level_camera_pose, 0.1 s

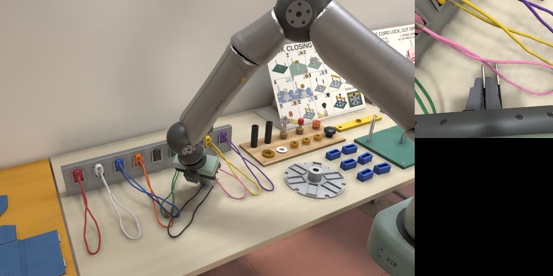R -9 588 801, 21 86 46, 91 0 -41, 5. Camera 606, 0 49 87, 100 0 0
R498647450521586546591500459005

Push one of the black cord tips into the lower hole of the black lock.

R497645449515586548596500471000
